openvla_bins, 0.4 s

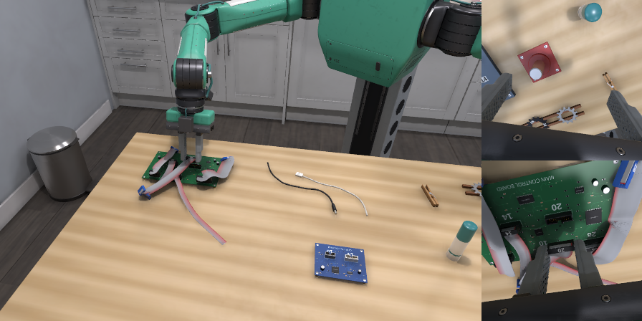R -128 -11 906, -4 92 39, 98 12 -16, 29. L 517 26 642, 0 79 61, -71 -43 56, 110. Camera 603, -1 -79 -61

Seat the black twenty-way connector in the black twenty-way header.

130 127 142 128 126 128 44 128 128 128 128 128 128 255
